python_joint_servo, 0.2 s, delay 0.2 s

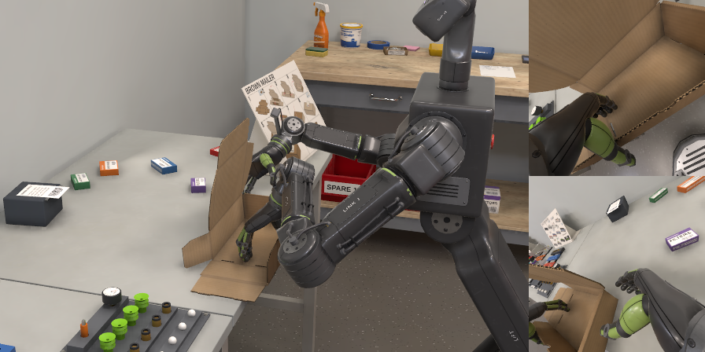R joints 26 36 -16 85 90 -69 29, 507 -174 931, -27 87 -41, 94 15 -31, 78, tips 15 0 125, 21 93 125, 4 93 125, -13 94 122, -27 93 108. L joints 47 34 -67 121 32 -97 69, 397 95 876, -19 4 -98, -98 2 19, 89, tips 15 7 124, 20 -97 125, 4 -97 125, -12 -94 122, -27 -95 107. Torso joints 450. Base. Camera -28 1659 1704, 25 -90 -36, -96 -27 1
right.servo_j([0.460, 0.629, -0.280, 1.477, 1.566, -1.206, 0.514])
right.gripper.move(0.078)
right.move_thumb(0.015, 0.000, 0.125)
right.move_index(0.021, 0.093, 0.125)
right.move_middle(0.004, 0.093, 0.125)
right.move_ring(-0.013, 0.094, 0.122)
right.move_little(-0.027, 0.093, 0.108)
left.servo_j([0.817, 0.592, -1.162, 2.113, 0.560, -1.693, 1.199])
left.gripper.move(0.089)
left.move_thumb(0.015, 0.007, 0.124)
left.move_index(0.020, -0.097, 0.125)
left.move_middle(0.004, -0.097, 0.125)
left.move_ring(-0.012, -0.094, 0.122)
left.move_little(-0.027, -0.095, 0.107)
torso.move(0.450)
base.move(0.000, 0.000, 0.000)

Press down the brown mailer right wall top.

right.servo_j([0.463, 0.574, -0.332, 1.525, 1.461, -1.133, 0.729])
right.move_middle(0.004, 0.094, 0.125)
right.move_little(-0.028, 0.095, 0.107)
left.servo_j([0.808, 0.583, -1.170, 2.066, 0.593, -1.692, 1.181])
left.move_thumb(0.015, 0.005, 0.125)
left.move_index(0.021, -0.098, 0.125)
left.move_middle(0.004, -0.098, 0.125)
